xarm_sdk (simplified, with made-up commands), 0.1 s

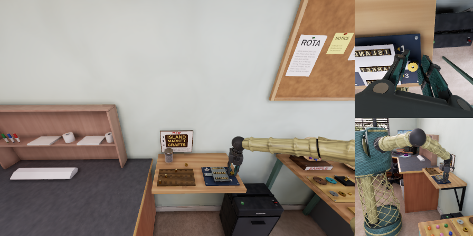R 626 -562 45, -1 0 -100, -57 -82 0, 31. Base. Camera 140 -25 728, 88 -24 -41, -26 -96 0
arm.set_servo_cartesian([626.2, -561.7, 44.8, 179.8, 0.7, -35.0])
arm.set_gripper_position(235)
base.move(0.0, 0.0, 0.0)

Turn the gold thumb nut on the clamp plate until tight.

arm.set_servo_cartesian([627.7, -557.8, 44.0, 179.9, 0.7, -9.0])
